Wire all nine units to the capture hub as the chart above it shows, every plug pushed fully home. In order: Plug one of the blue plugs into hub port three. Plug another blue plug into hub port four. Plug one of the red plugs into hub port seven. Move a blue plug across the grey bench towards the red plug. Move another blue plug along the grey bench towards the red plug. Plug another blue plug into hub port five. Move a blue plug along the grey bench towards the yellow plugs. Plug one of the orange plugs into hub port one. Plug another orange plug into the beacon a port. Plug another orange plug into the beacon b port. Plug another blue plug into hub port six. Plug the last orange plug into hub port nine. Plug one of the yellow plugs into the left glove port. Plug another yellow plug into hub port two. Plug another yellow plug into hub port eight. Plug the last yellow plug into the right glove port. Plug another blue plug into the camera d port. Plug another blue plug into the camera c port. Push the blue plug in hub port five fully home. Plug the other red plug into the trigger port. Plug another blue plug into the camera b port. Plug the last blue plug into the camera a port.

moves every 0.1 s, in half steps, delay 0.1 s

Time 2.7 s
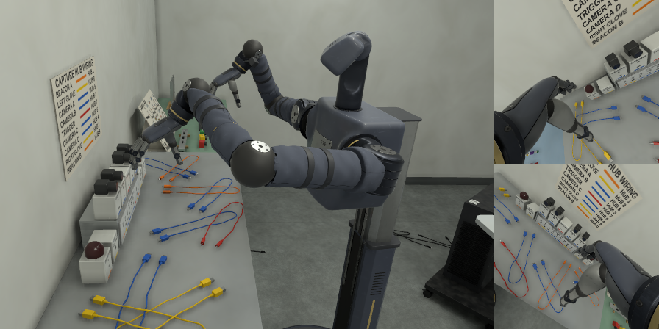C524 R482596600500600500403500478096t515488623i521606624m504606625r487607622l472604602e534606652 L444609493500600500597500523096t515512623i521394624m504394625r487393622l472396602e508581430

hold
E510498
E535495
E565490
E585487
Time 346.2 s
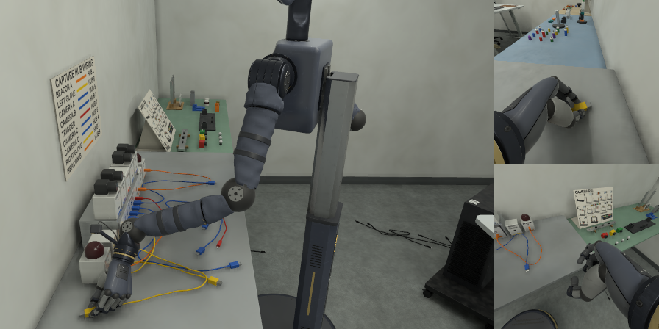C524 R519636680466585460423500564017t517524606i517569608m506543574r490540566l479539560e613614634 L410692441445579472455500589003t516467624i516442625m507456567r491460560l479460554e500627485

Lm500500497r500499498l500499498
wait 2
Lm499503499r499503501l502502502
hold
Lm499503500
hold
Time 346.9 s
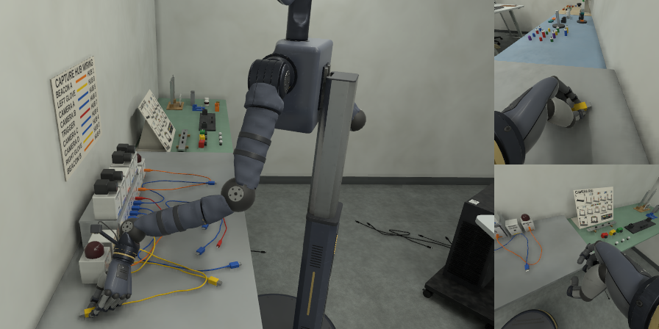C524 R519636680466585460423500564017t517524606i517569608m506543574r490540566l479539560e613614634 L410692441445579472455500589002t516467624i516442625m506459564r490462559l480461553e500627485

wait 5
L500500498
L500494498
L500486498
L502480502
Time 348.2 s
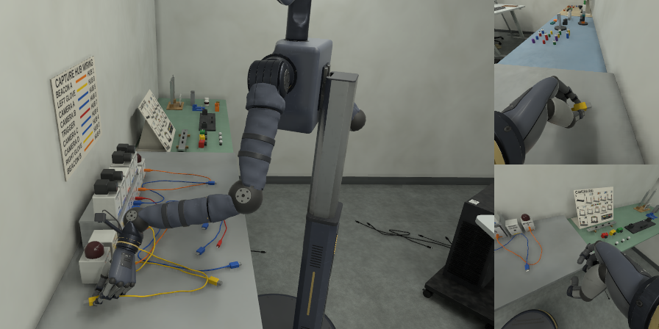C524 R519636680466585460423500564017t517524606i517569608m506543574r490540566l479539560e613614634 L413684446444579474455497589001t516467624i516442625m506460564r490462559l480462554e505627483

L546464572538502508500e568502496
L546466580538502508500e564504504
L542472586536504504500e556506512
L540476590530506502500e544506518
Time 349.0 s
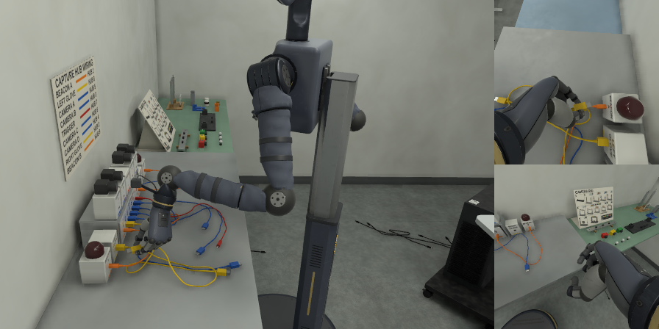C524 R519636680466585460423500564017t517524606i517569608m506543574r490540566l479539560e613614634 L431672484441580512459457581001t515467624i516442625m506460564r490462559l480462554e528630486

L514494604496504490500e480520542
L510500606490502490500e468526556
L502504606482500490500e460528574
L492510606476500490500e450526584
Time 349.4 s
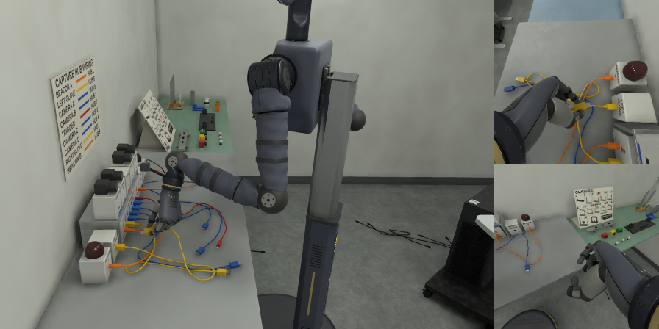C524 R519636680466585460423500564017t517524606i517569608m506543574r490540566l479539560e613614634 L434671507447585509458465584001t515467624i516442625m506460564r490462559l480462554e524634496

L482516606470498494500e446520592
L474522600466496500500
L466528586466498504500
L464528568470500506500
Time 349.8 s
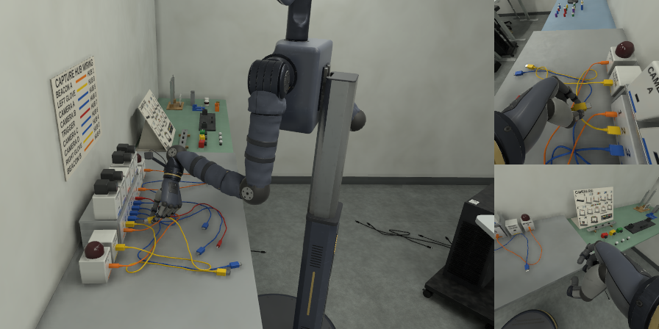C524 R519636680466585460423500564017t517524606i517569608m506543574r490540566l479539560e613614634 L430675529450586487455487588001t514467623i516442625m506460564r490462559l480462554e512639516

L478516538482500506500
hold
L500500498
hold
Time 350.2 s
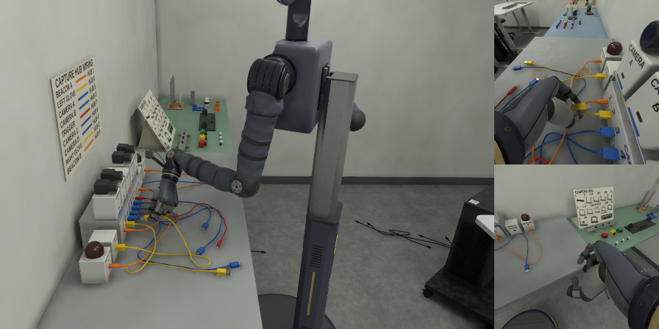C524 R519636680466585460423500564017t517524606i517569608m506543574r490540566l479539560e613614634 L426678536447582477455496589001t513466623i516442625m506460564r490462559l480462554e505638525

hold
hold
hold
hold
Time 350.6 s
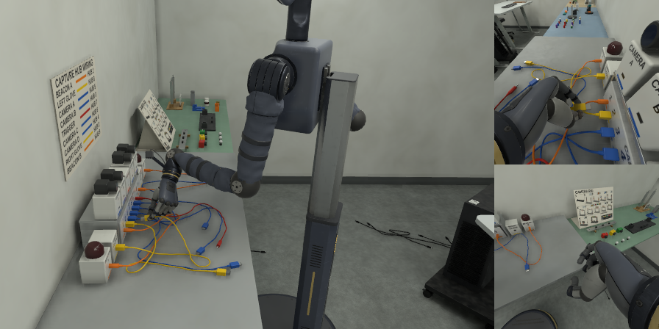C524 R519636680466585460423500564017t517524606i517569608m506543574r490540566l479539560e613614634 L426678536447582478456496589000t512466623i516442625m506460564r490462559l480462554e505638525

B500500493
B500500479
R502500500 L500500502 B500500462
L500500504 B500500448
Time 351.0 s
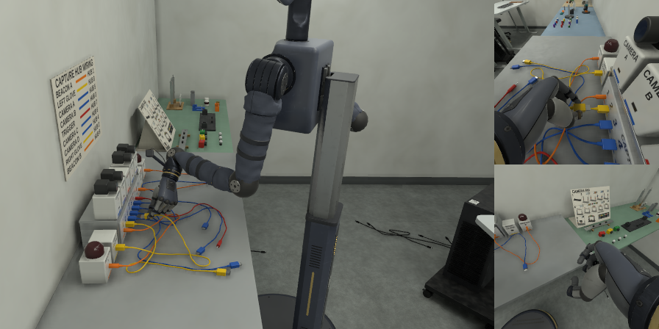C524 R524636681465585461426500568017t517524606i517569608m506543574r490540566l479539560e615614632 L424678541446582480459496591000t510466623i517442625m506460564r490462559l480462554e504638526

B500500439
R502500502 B500500434
B500500435
L500500500 B500500442
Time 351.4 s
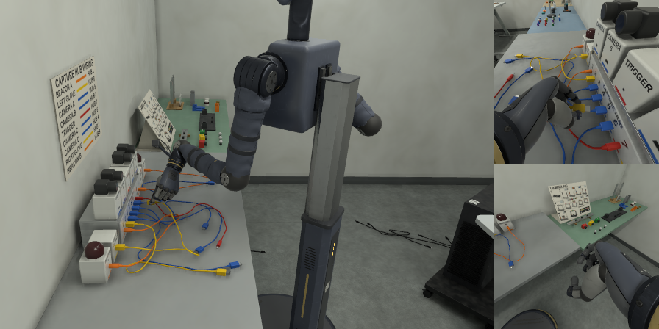C524 R546636685458585469440500580017t517524606i517569608m506543574r490540566l479539560e625614620 L421678566444582491477496597000t508465623i517442625m506460564r490462559l480462554e497638536

B500500453
B500500467
L499500498 B500500484
R496500500 L499500496
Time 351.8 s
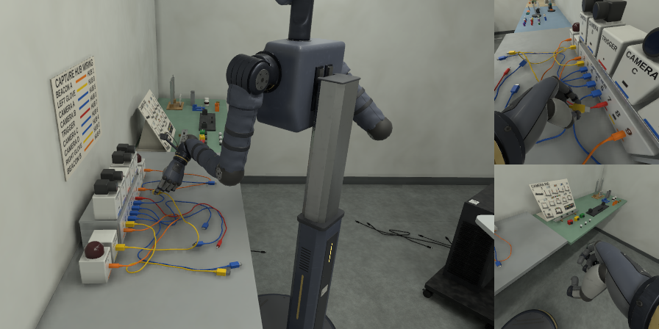C524 R560636685454585474451500587017t517524606i517569608m506543574r490540566l479539560e631614608 L421678583443582498490496599000t507465622i517442625m506460564r490462559l480462554e492638545

hold
hold
hold
hold
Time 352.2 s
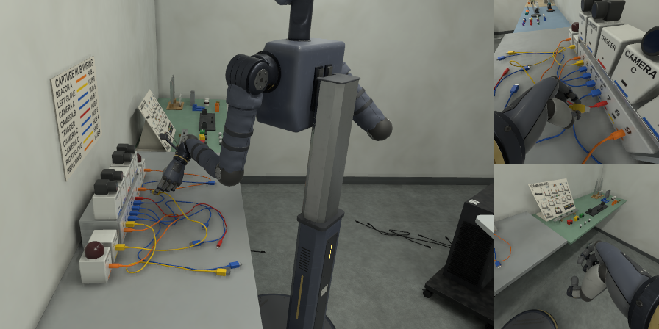C524 R560636685454585474451500587017t517524606i517569608m506543574r490540566l479539560e631614608 L421678583443582498490496599000t507465622i517442625m506460564r490462559l480462554e492638545

hold
hold
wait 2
L490510519496500506500
L478520536491500510500
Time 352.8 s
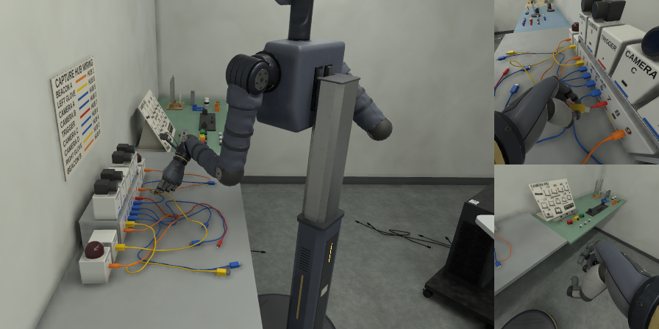C524 R560636685454585474451500587017t517524606i517569608m506543574r490540566l479539560e631614608 L421678583443582498490496599000t507465622i517442625m506460564r490462559l480462554e492638545

L471524537492500507500
L468524529
L470520516
L475514507
